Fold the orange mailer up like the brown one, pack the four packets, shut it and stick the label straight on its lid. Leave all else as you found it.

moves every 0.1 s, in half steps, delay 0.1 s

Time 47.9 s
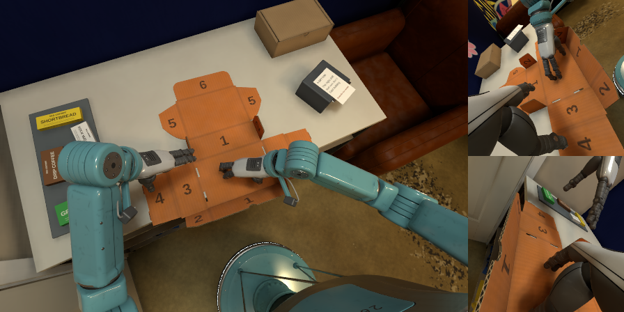C571 R519671293500600500402500519084t515499626i521596627m504602625e610635269 L464645282480597484427475437096t524475624i526357597m505346602e454620212

R487488521501438499500t500489498i500507498m500502500 L504510366497494497500m500499498
R487506524503436500500 L511512367499496496500
R491514517501458501500i500505499 L513514385499496496500t499500500
R497510506500480500500 L510508434500498497500t500499499m500497496
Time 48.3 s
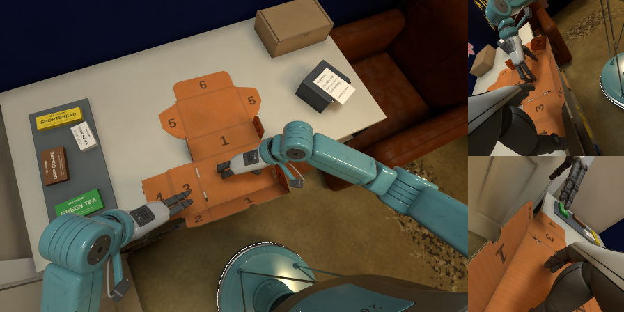C571 R517669297501600501401501486090t515495625i521599626m504600626e606629277 L464647254481597484429475434096t524476625i526357597m504347603e445622184

L503504480
hold
hold
hold
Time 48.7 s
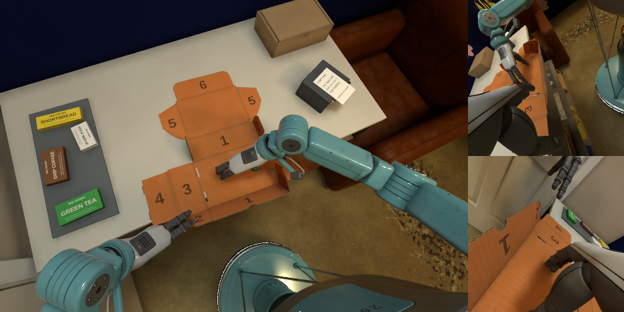C571 R517671297501600501403501477094t515492624i521601625m504601625e605628279 L465648246482597484430476433096t524475624i526357597m504347603e444621175

R500516500500498500500 L510520456501498499500m500498497
R499532501500496500500 L520544418
R500530497501496499500 L524564428
Rt500501500m499503501 L524578468
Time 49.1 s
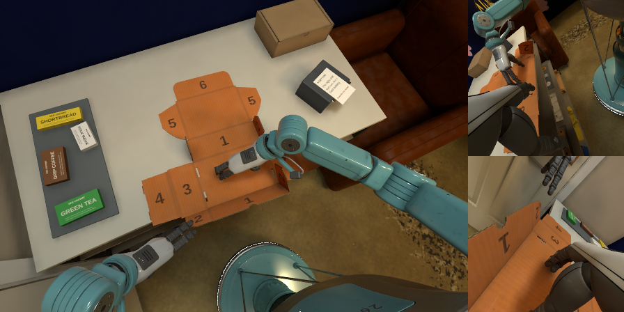C571 R516671298499600502403499476093t515492624i521601625m505599624e605628279 L467652237483597484430477432096t524475624i526357597m504347603e445620164

L523588497e538532479
R504526499m499505502 L520586506
Rt500503501m499506502 L513556504
Rt500504501m499507502
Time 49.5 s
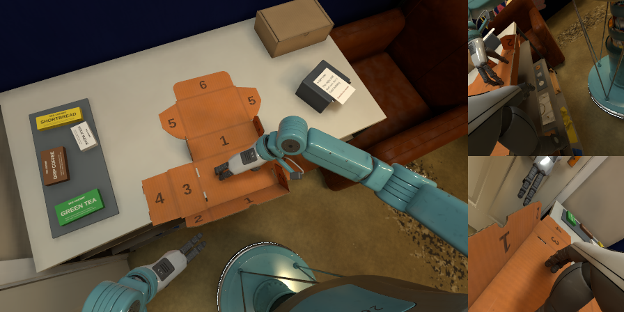C571 R516672298497600502403498475094t515490624i521601625m504598624e605628278 L473671233483597484430477432096t524475624i526357597m504348604e453625157

L500502503501500499500
Rt499505501m499508502
Rm499509502
hold
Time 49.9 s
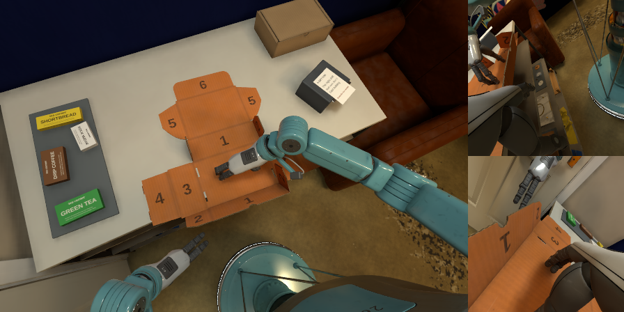C571 R516671298497600502403498475094t515491624i521601625m504598625e605628278 L473672233484597485430478432096t524475624i526357597m504348604e453625157

Rt499505501m499510501
L497502503
Rm499511500 L496502504
hold
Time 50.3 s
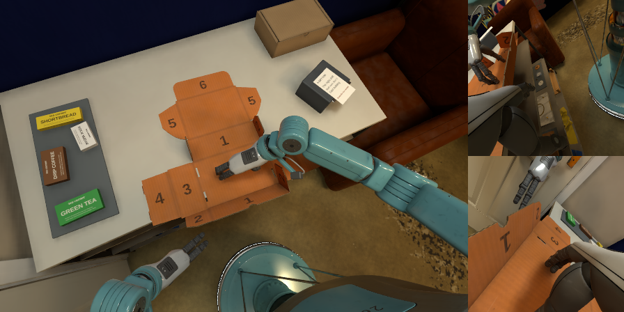C571 R516671298497600502403497475093t515492624i521601625m505598625e605629278 L473672233484597485430478432096t524475624i526357597m504348604e453625157

Rm498512500
Rt499505501m498512500
Rm498513500
Rt499505502 L490500513497502500500
Rm498513500 L475496531497506503500
Rm498514499 L466492545497510503500
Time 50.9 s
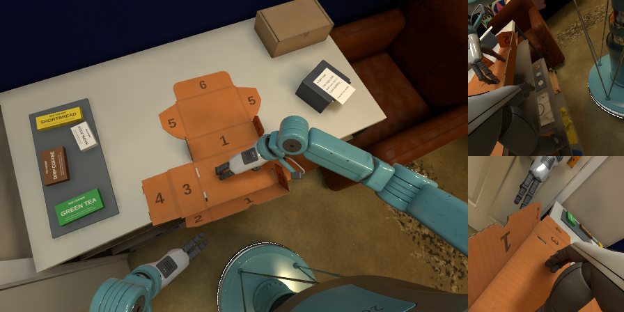C571 R516671298497600502403498475093t515492624i521601625m504600625e605629278 L472672235483597484429477433096t524475624i526357597m504348604e452626161

L465488549497512503500
L467482549497510503500
Rm499507500 L472476548499508501500
Rm500504500 L479472549500508500500m500493491
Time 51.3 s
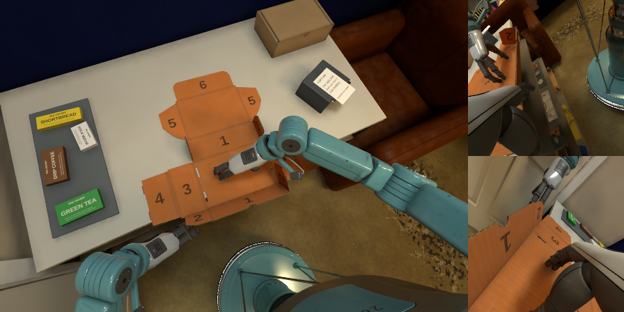C571 R516672298498600502403498475096t515492624i521601625m503607625e605628278 L465669244480597484425474439096t524475624i526357597m505348604e449626170

Rt499506501m500502501 L487472552500512500500m499493491
Rm500499501 L497474554500514500500m498494491
Rm501497502 L507478555501518499500m497494491
Rt499507502m501495502 L513482555501520499500m497494491
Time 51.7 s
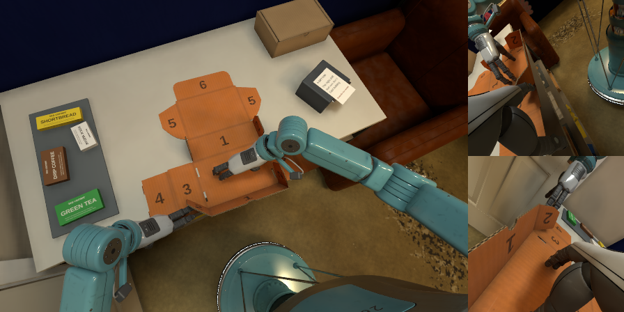C571 R516672298498600502403499476096t515491624i521601625m503610624e604628278 L463662256478596485420474447096t524475624i526357597m505343598e448625186

Rm501493502 L518486555500524500500
R504526499t499508502m501492502 L528492551500526500500m499496492
Rm501491502 L537498548501528499500t500501501m501498497
Rm501489502 L542504540500530500500t500502501m503500500
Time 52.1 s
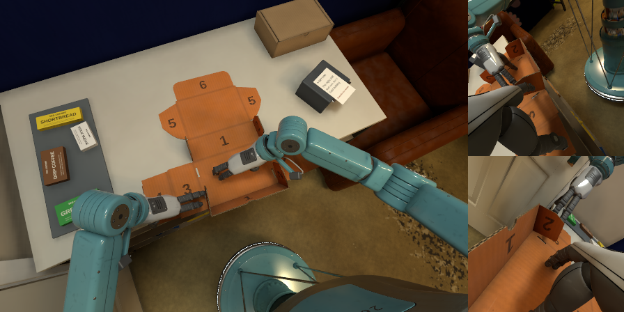C571 R515672298498600502403498476096t515491624i521601625m503609624e604628278 L468660267476597490411474462096t524476624i526357597m502339591e450624199

Rm501488502 L547510533500532500500t499503501m505502502
Rt499509502i500501500m501486502 L548516523500532500500m505505507
Rm502485502 L542520511500528500500t499502501m503509512
Rt499510502m502484502 L533510493t500501501i501499500m499507509
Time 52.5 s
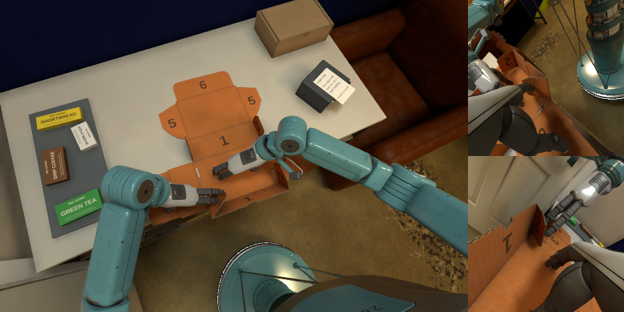C571 R515672298498600502403498476096t515491624i521601625m503608624e604628278 L477662273474597495405474483096t523479626i526357597m507342596e455624208

Rm502483502 L524492473500498500500i501500501m497503504
Rt499511502m501482502 L518474456500482500500t499500500i502500501e496516462
Rm501482502 L513464448500472500500t499499500m498499499e489512452
Rt499512502m501482502 L516460439499464499500t500501500i502500499e473498445
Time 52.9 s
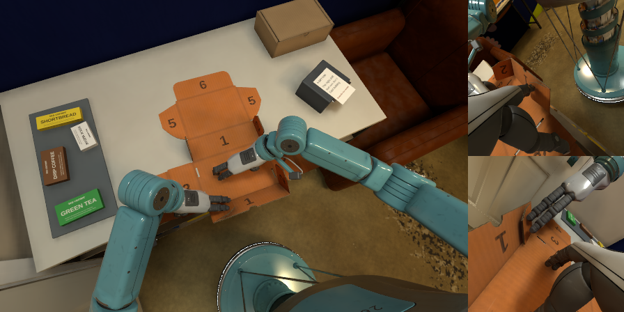C571 R515672298498600502403498476096t515491624i521601625m504605624e604628278 L482659266474596495406474479096t522480626i527357598m505347602e454626201

Rm501483502 L523462426499458499500t501504500i502495493e472496438
Rm501483502 L530474419499456499500i500496494
Rt499511502 L534486421499456499500t500504501i499497496
Ri500499500 L533508428499458499500t499504501
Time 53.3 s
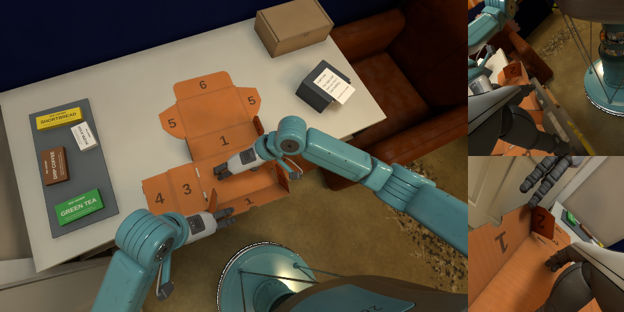C571 R515671298497600502403498475093t515493624i521602625m504600625e604628278 L488652250477597488416474452096t523484627i528355595m504347602e450627186

L530538436499464499500t497504501i499499499
Rm501488501 L518556465500476497500t494504500
Rt500509502m500490502 L503558503503488497500t495502500i500499499
Rt500508502 L490548530504494496500t497500499i500501500
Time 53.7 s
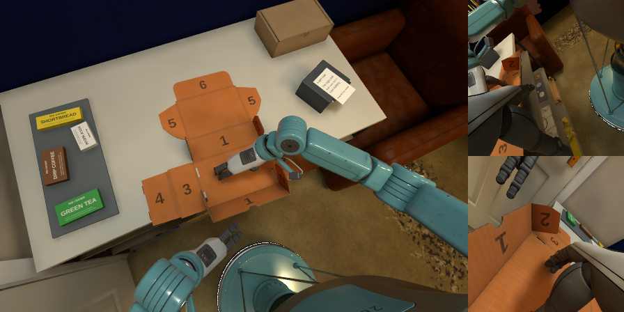C571 R515671297498600503403498475090t514494624i521601625m505597625e604628278 L493660239482597483429476434096t519488628i527355595m504347602e453630173

Rm500492502 L486530542504498496500i500501501
Rm500493502 L483504548504500496500i500501501
Rt501507501 L482476552t500501501
Rt501506501m500495501 L484468544t500503501
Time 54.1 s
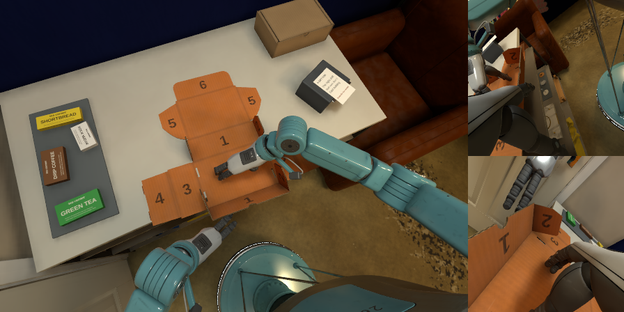C571 R515671297497600502403498475089t514495625i521601625m504597626e604628278 L491664247485598486430479432096t517488627i527356596m505347602e454630176

Lt500502500m499500499
Rt501505501m500496501 L496496507t500498499m499499498
Rm500497502 Lt500496499m498498496
Rt501504501 Lt500498500m497497496
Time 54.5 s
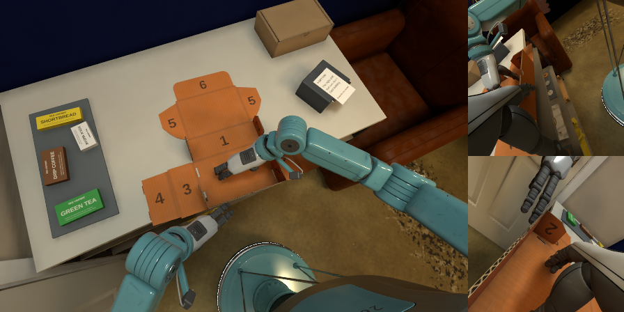C571 R515671298498600503403498475089t514495625i521601625m505597625e604628279 L489660252485598486429479432096t517488627i527356597m505347602e453630182

Rm500498502 L500488497500502500500t498516497i495534524m499552523
Rm499499502 L503462492500504500500t498511498i494555529m499558525e496496507
Rt501503501m499500502 L500440497500506500500t498502497i495551522m501550516e491492525
L494426514499510499500t499500499i498531507e487484547
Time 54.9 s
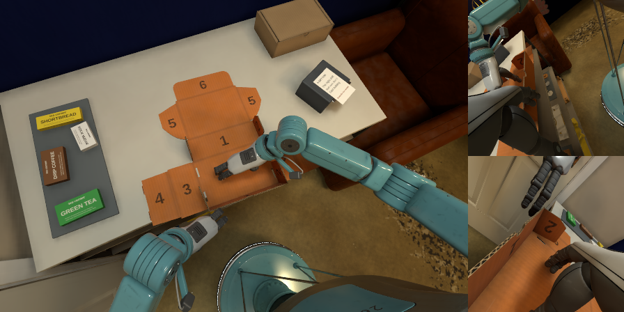C571 R515671298497600503403498475089t515495625i521601625m505597625e604628278 L489657251485598486428479433096t516497625i523385618m504387623e452629182

Rt502502500m499501501 L489434545501514496500i500516501m500510500
Rt502501500m499502501 L486458576504516493500t500497500i500513500m500511500
Rt502500500 L484484600507518493500t500502498i500512500m500512500
Rm499503501 L481498615507520493500t500500498i500512500m500512500
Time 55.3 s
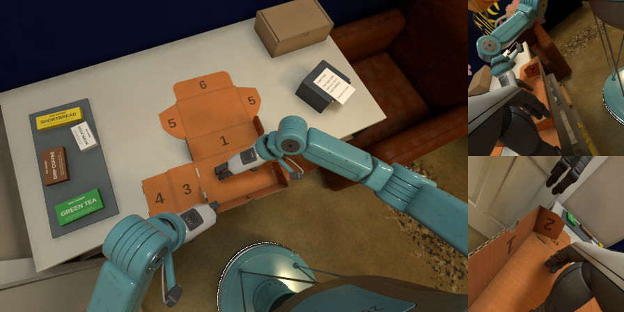C571 R515671298498600503403498475089t515495625i521601625m504598625e604628278 L487643262487599490421483441061t515493626i521421625m504412625e451624199

Rt502500500m499504501 L480502622508520492500t500495499i500505500m500512500
L481504623510518490500t500488500i500505500m500512500
Rt502499500m499505501 L481504623511518492500t500488500i500503500m500511500
Rt502498500m499506501 L481504623510520493500t500488500i500503500m500505500
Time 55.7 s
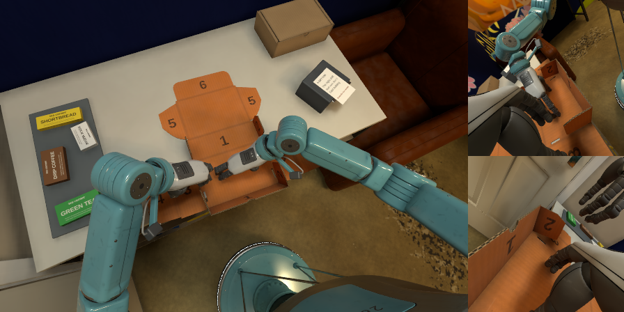C571 R515671298498600503403498475090t515495625i521601625m504598625e604628278 L483643287492600498412492452043t515487624i521430625m504427625e456618218

L481514615510518493500t500489500m500504500
Rm499507501 L484530600508514494500t501492499i500507499m500503499
Rt502497499 L487532569507510496500t500499500i500501500m500502500
Rm499508501 L494520534t500499500
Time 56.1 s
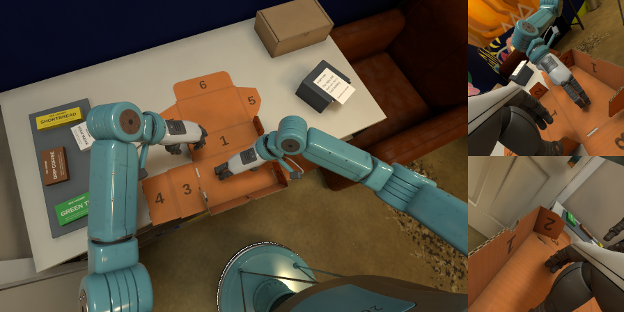C571 R515671298497600503403498475090t515495625i521601625m504598625e604628278 L480646308497600503407499462028t515476624i521434625m504432625e462609232

Lt501487497i500506498m500504499
Rt502496499m499509500 Lt500499500i500498500m500499500
Lt500501500m500499500
Rm499510500
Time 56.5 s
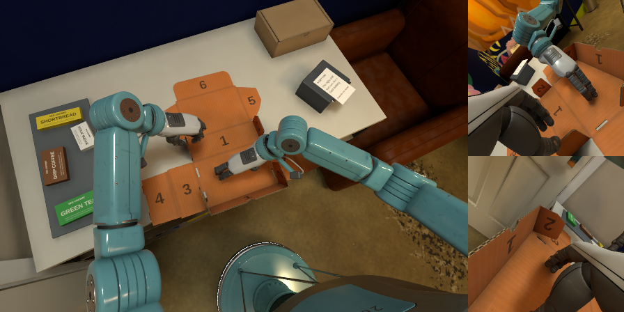C571 R515671298497600503403498475091t515494625i521601625m504598625e604628278 L480648312498600505407500464017t516469623i521438624m504435624e464606235

Rt502496499m498510500
Rm498511500 L497504503
hold
Rm498511500 L499504501
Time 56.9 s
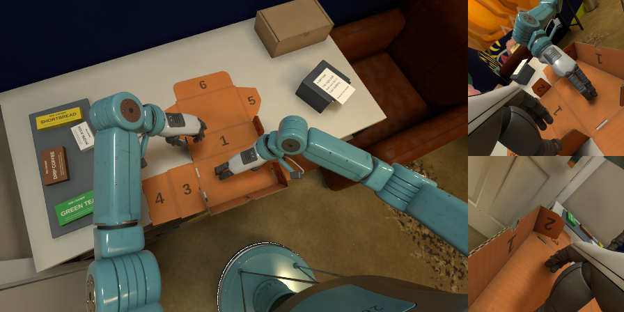C571 R516671298497600502403498475093t516492624i521601625m504599625e605628278 L480648312498600505407500464026t515474624i521433625m504433625e464606235

hold
Rt501498500m498512500
L499506501t500499500i500502500m500502500
Rt501499500 L499522501t500496500i500504500m500504500
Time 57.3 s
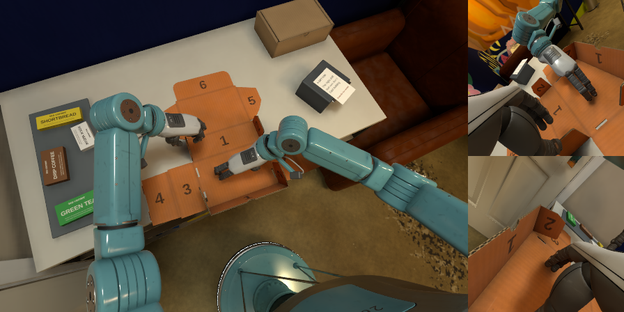C571 R515671298497600502403498475095t516491624i521601625m504602625e605628278 L480648312498600505407500464026t515474624i521433625m504433625e464607235

Rm499507500 L499542501
Rm500505500 L499550501i500504500m500504500
Rm500502501 L499548501t500497500
Rt500501500i500501500m500500501 L499544501t500499500i500501500m499500500
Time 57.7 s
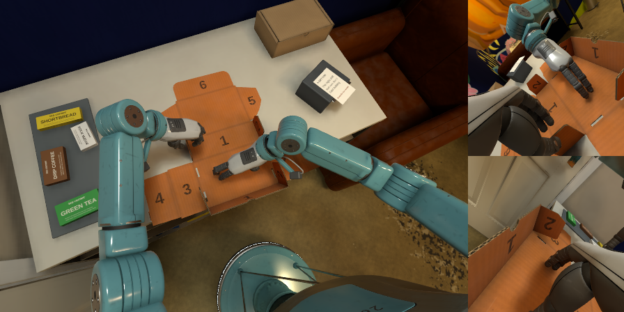C571 R515672298498600503403498475096t516491624i521600625m503608625e604628278 L480656312498600505407500464018t516470624i521437625m504438625e466609235

Rm500498501 L500540503t501488497i500507498m500503499
Rm501496501 L499526501t499499500i500501500m500501500
Rm501494502 Lt500494498i500505498m500503499
Rt500502501m501493502 Lt499504502i500497501m500499501
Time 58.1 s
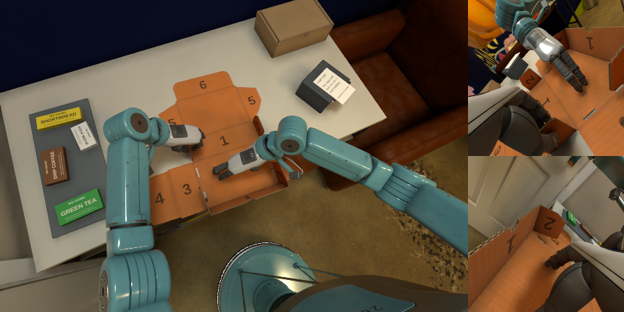C571 R515672298498600502403498475096t516490624i521601626m503609624e604628278 L480663312498600505407500464009t516464623i521441624m504440625e467609235

Rt500503501m501492502 L500502503t500498500i500501500m500501500
Rm501490502 Lt501491498i500505499m500503499
Rt500504501m501489502 Lt500503501i500498501m500499501
Rm502488502 Lm500498501
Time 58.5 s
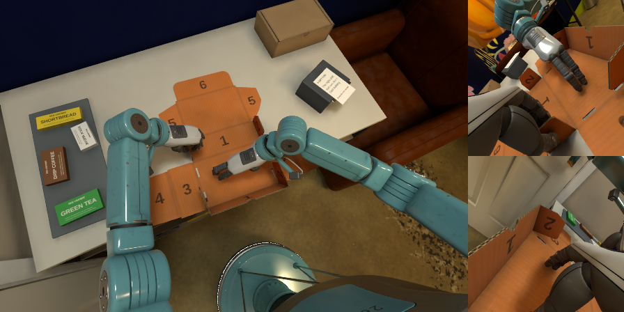C571 R515672298498600502403498475096t516490624i521601626m503608624e604628278 L480663312498600505407500464006t516462623i521442624m504441624e468609235

Rt500505501m502487502 Lt499508502
Rm502486502 L501500501t500503501
Rt499506502m502484502 Lt500501500
Rt499507502m502483502
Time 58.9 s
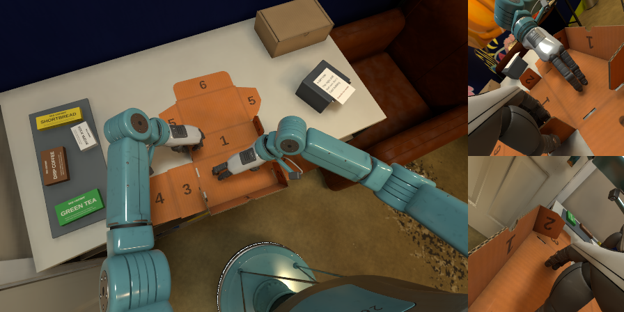C571 R515672298498600502403498475096t516490623i521601626m503607624e604628278 L480663312498600505407500464014t515468625i521439626m504439625e468609235

Rm502483502
Rt499508502m501483502
Rm501483502
Rt499508502m501483502 Lt500495500i500506500m500505500
hold
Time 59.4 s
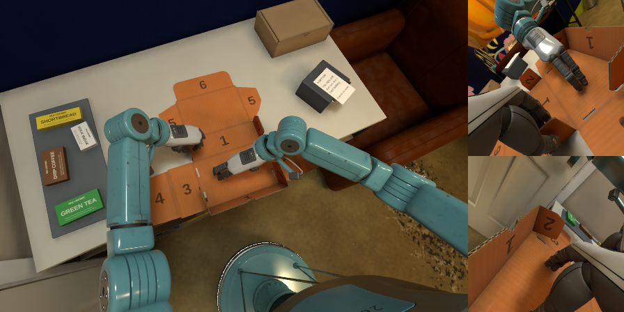C571 R515672298497600502403498475096t515490624i521601626m504602625e604628278 L480663312498600505407500464014t515468624i521439626m504439625e468609235

Rt499509502 Lt500495500i500506500m500506500
Lt500495500i500506500m500506500
Lt500496500i500506500m500506500
Rt500509502 Lt500495500
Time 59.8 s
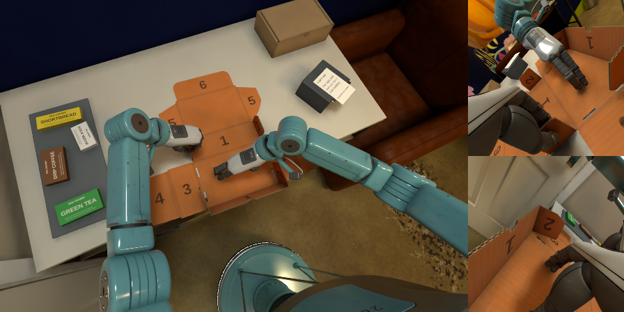C571 R515671298497600502403498475094t515492624i521601625m505599625e604628278 L480663312498600505407500464001t515462625i521446626m504446626e468609235

Lt501490497i499507497m500503498
Rm500489502 Lt502479491i499513494m501506496
Rm500490502 Lt504471485i498518490m501509494
Rm500491502 Li498518491
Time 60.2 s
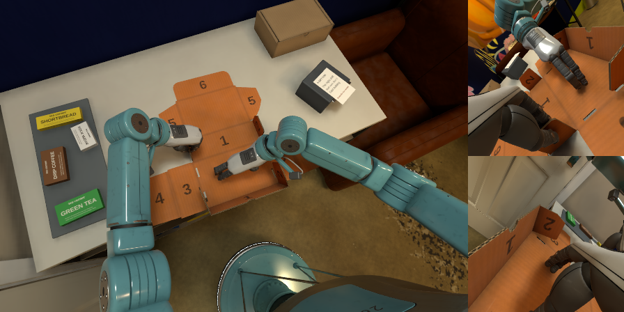C571 R515671298497600502403498475092t515492624i521601625m505598625e604628278 L480663312498600505407500464000t515460624i522448626m504447625e468609235

Rm500492502 Lt503472487i497519491m500510495
Rm500493502
L501498499506500503500
Rm500494502 L503496492520500509500
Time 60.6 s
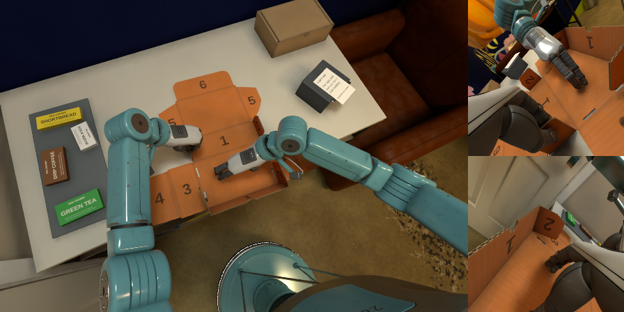C571 R515671298497600502403498475092t515493624i521601625m505598625e604628278 L480663312498600505407500464000t515460624i522449625m503448625e468609235

L503494483531500511500
Rm499495502 L507494479534500511500
L509496477534500511500
Rm499496502 L509496475531500511500
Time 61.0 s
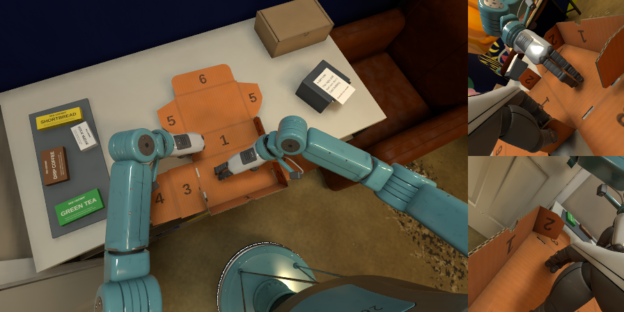C571 R515671298497600502403498475092t515493625i521601625m505598625e604628278 L481662310491597524407500464000t515460624i522449626m503448625e463620223

L509498472531502511500
Rm499497502 L511500469530502510500
L513502467525500509500
Rm499498502 L513506467521500507500
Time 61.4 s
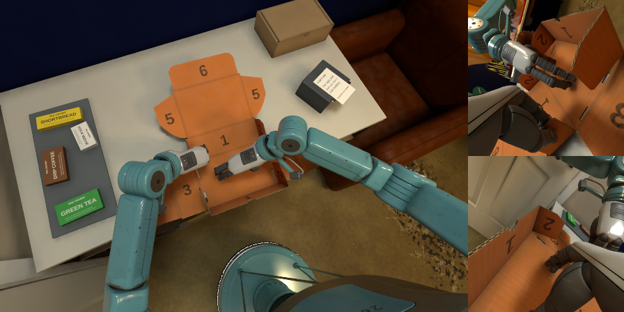C571 R515671297497600502403498475092t515493625i521601625m505599625e605628278 L482661305483587546407500465000t515460624i522448626m503448625e460628208

Rt500507501m498498502 L514510469514500506500
Rm497499502 L513514470508500503500
L511518472500502500500
Rt500506501m497499501 L510522473492502497500
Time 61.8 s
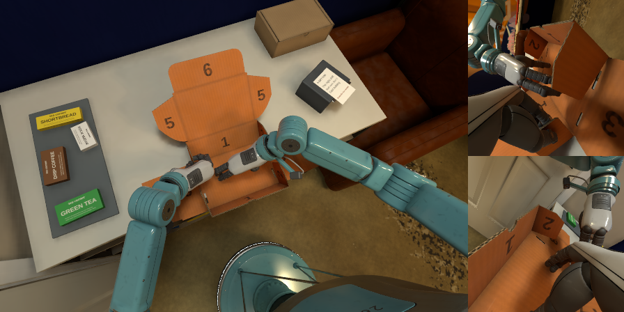C571 R515671297497600502403498474092t515493624i521601625m506599626e605628278 L484662299478579557407500464000t514460624i521449626m503448625e460632196

Rm496500501 L510526476487500496500t506471487
L509530477484500496500
L506534483483500494500
Rt501505502m496501502 L503534489486500494500
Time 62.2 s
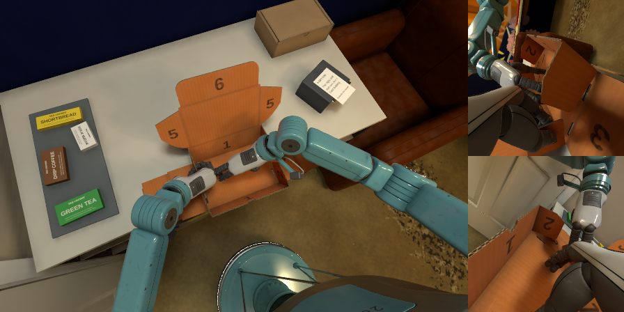C571 R515671297497600502403498474092t514493624i521601625m505599625e604628278 L486664295480582553407500464000t513460624i521449626m503448625e460633195

Rm496501501 L501530493487502496500
Rt502505501 L500524497t508471486i498520490
Rt502504501 L499518501
Rt503504501m497502501
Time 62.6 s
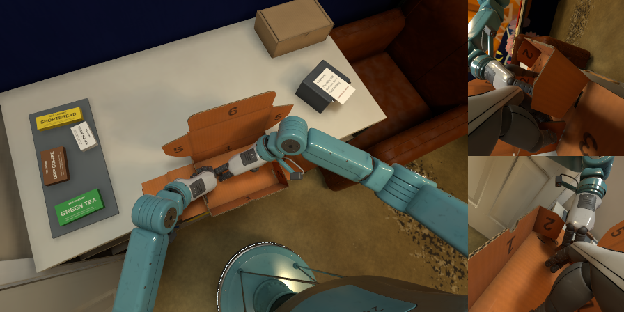C571 R515671297497600502403498474091t514494625i521601625m504599625e604628278 L487668293482586549406501465000t513460624i521448626m503449624e460633195

hold
Rt503503501m496503501
R508508503504504496500t502506500i500495500m499494501
R517474500516504499500t501510500i500489500m500489500
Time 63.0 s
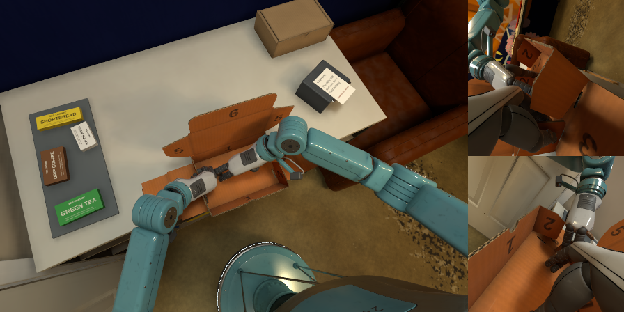C571 R516671297498600502403498474092t514494625i521601625m504600625e604628278 L487668293482586548406500465000t513460624i520448626m503449624e460633195

R521438499523504503500t501509500i500489500m501488500
R521414496525504506500t500509499i500490499m501490499
R528418500530500507500t500509500i500489500m500489500
R541430507538490510500t500510500i500488500m500488500
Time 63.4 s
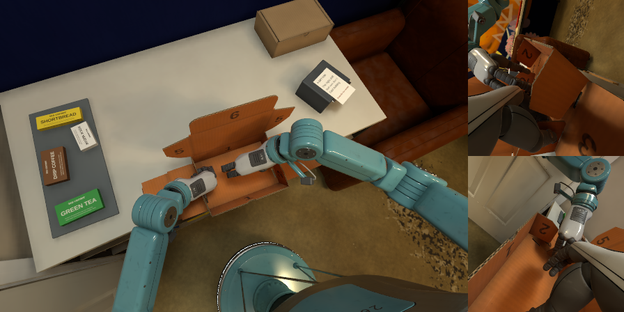C571 R520660297495599517403500476069t515505625i521589625m504589625e611628279 L487668293482586548406500465000t513460624i520448626m503449625e460633195

R555448513547484513500t500510500i500488500m500488500
R566468516552482516500t500509500i500488500m500488500
R571494517554486517500t500509500i500495500m500495500 Lt508472486m502508496
R569520518555494518500t500508500i500495500m500495500
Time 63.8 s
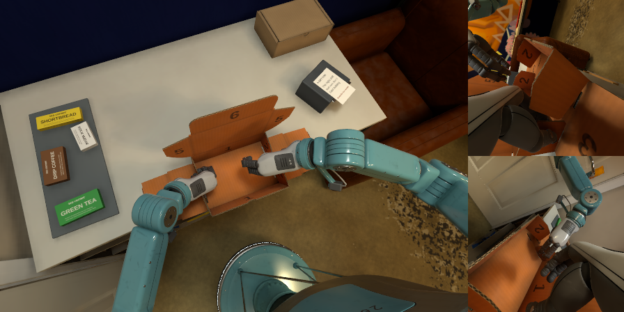C571 R530648301483587547406499467042t515517625i521574625m504574625e628625279 L487668293483586548406501465000t513460624i520448626m503449624e460633195

R551538517548498517500t500507498i500494499m500497499
R527548513535500513500t502522493i500482495m500490497
R506550511525500509500t500502500i500499500m500499500
R499548513518500507500t501511498i500495499m500497500
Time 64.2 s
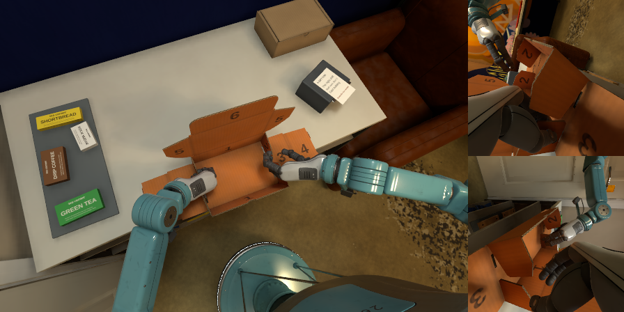C571 R541654305472562573407500464014t516534622i521560623m504565624e646627265 L487668293483586548406501465000t514460624i520448626m505448625e460633195

R494542517511500503500t499490503i500509503m500504502
R491534523504500501500i500505501
R489528525
R489526525
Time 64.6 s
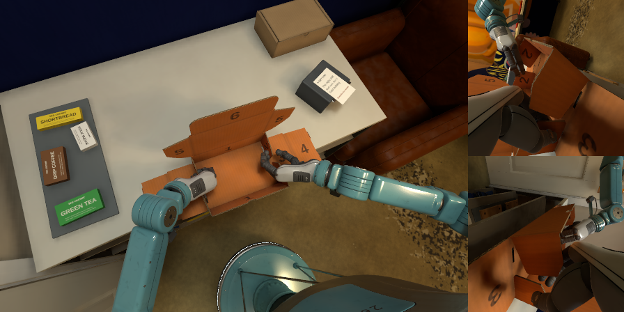C571 R539662309470556577407500464025t515527624i521567625m504568625e644629263 L487668293482586548406501465000t514460624i520448626m505448625e460633195

R491518520t500499500 Lt509471486m500508497
R497510511
hold
hold
